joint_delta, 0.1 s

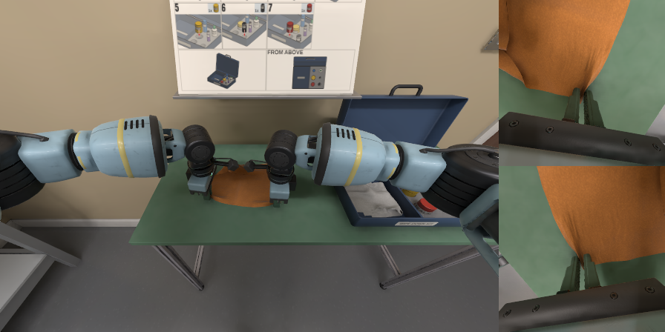R joints 117 23 -95 94 84 -87 -12, 516 -86 13, 0 -6 -100, 99 -11 1, 9. L joints 123 28 -104 93 88 -80 -31, 543 137 13, 3 6 -100, -99 11 -2, 9. Torso joints 343. Base. Head 0 44. Camera 216 0 458, 72 0 -69, 0 -100 0

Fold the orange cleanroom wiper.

R498495497495501497499497 L495501499498501503496497 B500500500
